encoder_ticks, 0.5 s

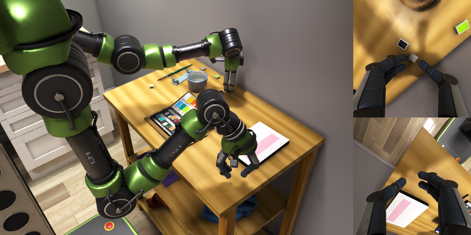R joints 19 0 133 -19 -97 -158, 424 -378 62, 0 0 -100, -65 76 0, 25, tips 0 -21 145, 12 21 147, -12 20 147. L joints -26 54 40 -35 -74 -117, 744 -38 30, 0 0 -100, 83 55 0, 25, tips 0 22 146, 12 -20 146, -12 -20 146. Torso joints 563. Base. Camera -32 -770 771, 43 63 -65, 79 -61 -6
2267,2048,3564,1831,945,248,25,0,-21,145,12,21,147,-12,20,147,1749,2666,2504,1649,1201,721,25,0,22,146,12,-20,146,-12,-20,146,563,0,0,2048

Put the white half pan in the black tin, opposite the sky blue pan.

2267,2048,3564,1831,945,248,25,0,-22,145,12,20,147,-12,21,147,1750,2672,2467,1643,1226,740,24,0,20,146,12,-19,147,-12,-19,147,563,0,0,2048
